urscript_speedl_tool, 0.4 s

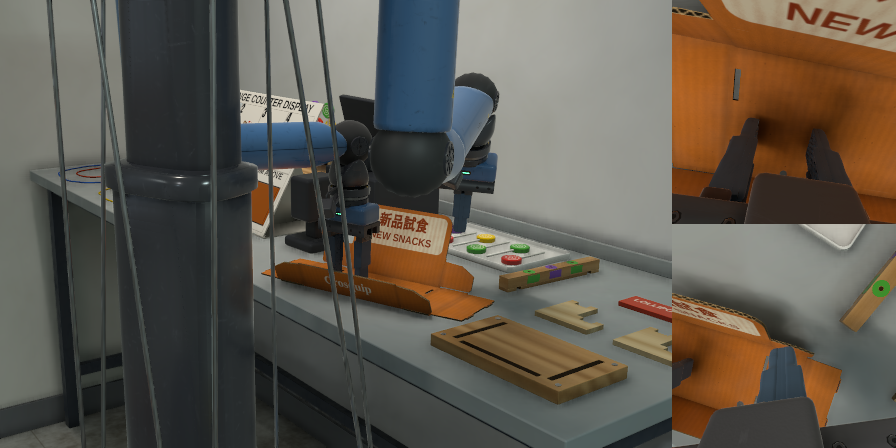R 206 349 1395, 0 94 33, 98 6 -18, 0. L 23 448 1433, 0 100 1, 81 1 -59, 44. Base. Camera 468, 0 25 97, 100 0 0

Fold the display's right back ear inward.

speedl(in_tool([-0.010, 0.069, 0.124, -0.11, 0.02, 0.79]), a=5) # right
rq_move(254) # right
speedl(in_tool([0.000, -0.001, 0.036, 0.00, 0.00, 0.00]), a=5) # left
rq_move(136) # left
set_base([0.000, 0.000, 0.000])
